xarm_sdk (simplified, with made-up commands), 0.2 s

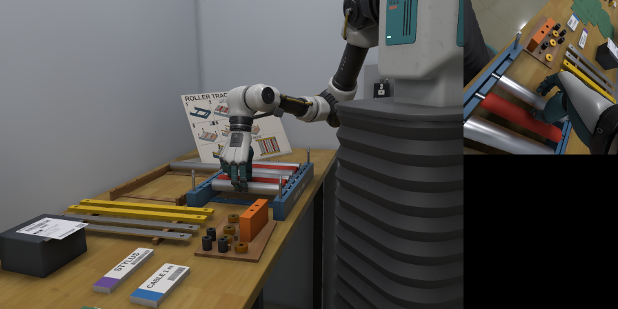R 302 -303 61, -19 -22 -96, 61 73 -29, 38, tips 15 20 124, 23 73 125, 6 73 126, -10 40 62, -21 39 58. Base. Camera 661 685 380, -30 -93 -22, -95 32 -4
arm.set_servo_cartesian([301.9, -302.7, 61.2, -163.2, -0.4, 139.9])
arm.set_gripper_position(335)
arm.move_thumb(15.2, 20.2, 124.3)
arm.move_index(23.4, 73.0, 125.4)
arm.move_middle(5.9, 73.1, 125.6)
arm.move_ring(-9.9, 40.5, 62.2)
arm.move_little(-21.4, 38.8, 57.9)
base.move(0.0, 0.0, 0.0)

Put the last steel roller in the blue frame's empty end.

arm.set_servo_cartesian([304.8, -312.1, 98.2, -162.1, -0.2, 136.4])
arm.set_gripper_position(333)
arm.move_thumb(15.6, 20.4, 124.3)
arm.move_index(23.4, 72.9, 125.8)
arm.move_middle(5.9, 73.0, 125.6)
arm.move_ring(-9.9, 40.4, 63.6)
arm.move_little(-21.4, 38.8, 59.8)
base.move(-0.1, 0.1, 0.0)
